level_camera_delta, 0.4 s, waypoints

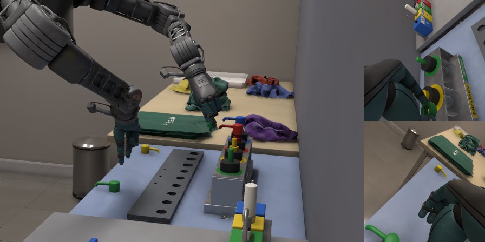R -146 458 1476, 0 100 1, 6 -1 100, 42, tips 15 18 124, 24 75 125, 6 75 125, -10 40 66. L 98 365 1538, 34 93 10, -27 0 96, 10, tips 15 -29 124, 15 -64 125, 7 -45 63, -10 -43 56. Base. Camera 559, 1 23 97, 100 -4 0

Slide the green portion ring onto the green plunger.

R477537493499499500499t500500500i500500500r500500500 L541486353500494500490t501486496i502514495m500500500r500500500 B500500500
